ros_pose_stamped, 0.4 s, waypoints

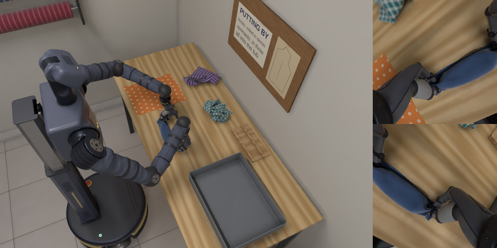R 485 -77 27, -62 -1 -79, 78 8 -62, 0, tips 19 38 125, 22 52 126, 8 49 126, -12 47 122, -28 49 109. L 476 117 27, -62 -7 -78, -79 -2 62, 0, tips 15 -38 125, 23 -52 126, 4 -52 127, -12 -47 122, -28 -49 109. Base. Camera 181 -938 1414, 24 56 -79, 92 -38 1
right_pose: {position: {x: 0.4849, y: -0.0775, z: 0.0270}, orientation: {x: -0.639, y: -0.697, z: 0.224, w: 0.239}}
right_gripper: {position: 0.0000}
right_thumb: {thumb_x: 0.0186, thumb_y: 0.0376, thumb_z: 0.1253}
right_index: {index_x: 0.0223, index_y: 0.0520, index_z: 0.1262}
right_middle: {middle_x: 0.0081, middle_y: 0.0494, middle_z: 0.1261}
right_ring: {ring_x: -0.0125, ring_y: 0.0468, ring_z: 0.1215}
right_little: {little_x: -0.0279, little_y: 0.0489, little_z: 0.1087}
left_pose: {position: {x: 0.4762, y: 0.1167, z: 0.0266}, orientation: {x: 0.682, y: -0.654, z: -0.208, w: 0.254}}
left_gripper: {position: 0.0000}
left_thumb: {thumb_x: 0.0148, thumb_y: -0.0383, thumb_z: 0.1246}
left_index: {index_x: 0.0226, index_y: -0.0520, index_z: 0.1262}
left_middle: {middle_x: 0.0039, middle_y: -0.0519, middle_z: 0.1265}
left_ring: {ring_x: -0.0122, ring_y: -0.0474, ring_z: 0.1219}
left_little: {little_x: -0.0277, little_y: -0.0491, little_z: 0.1095}
base: {forward: 0.0000, left: 0.0000, turn_left: 0.000}

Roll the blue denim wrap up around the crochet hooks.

right_pose: {position: {x: 0.4878, y: -0.0774, z: 0.0271}, orientation: {x: -0.630, y: -0.684, z: 0.254, w: 0.264}}
right_thumb: {thumb_x: 0.0202, thumb_y: 0.0762, thumb_z: 0.1052}
right_index: {index_x: 0.0185, index_y: 0.0293, index_z: 0.1150}
right_middle: {middle_x: 0.0046, middle_y: 0.0376, middle_z: 0.1195}
right_ring: {ring_x: -0.0124, ring_y: 0.0475, ring_z: 0.1218}
left_pose: {position: {x: 0.4787, y: 0.1169, z: 0.0265}, orientation: {x: 0.672, y: -0.643, z: -0.236, w: 0.281}}
left_thumb: {thumb_x: 0.0196, thumb_y: -0.0749, thumb_z: 0.1054}
left_index: {index_x: 0.0182, index_y: -0.0290, index_z: 0.1149}
left_middle: {middle_x: 0.0047, middle_y: -0.0403, middle_z: 0.1204}
left_little: {little_x: -0.0276, little_y: -0.0490, little_z: 0.1095}
